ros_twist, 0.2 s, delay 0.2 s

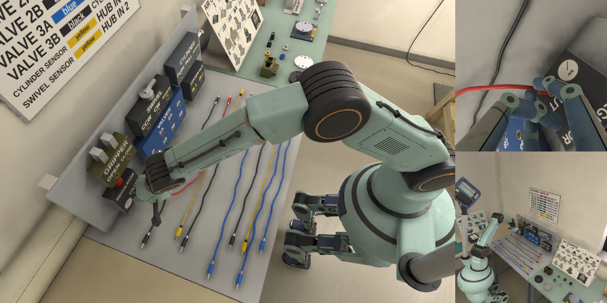R 623 251 69, 42 0 -91, 91 0 42, 19, tips 0 29 103, 10 5 147, -11 5 147. Base. Camera 312 435 787, 17 -49 -86, -94 -34 1

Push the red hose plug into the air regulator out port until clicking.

twist: {linear: {x: 0.000, y: 0.000, z: 0.000}, angular: {x: 0.00, y: 0.00, z: 0.00}}
gripper: {position: 0.002}
thumb: {thumb_x: 0.000, thumb_y: 0.000, thumb_z: 0.000}
index: {index_x: -0.032, index_y: -0.010, index_z: -0.016}
middle: {middle_x: 0.034, middle_y: -0.010, middle_z: -0.022}
cmd_vel: {linear: {x: 0.000, y: 0.000}, angular: {z: 0.00}}
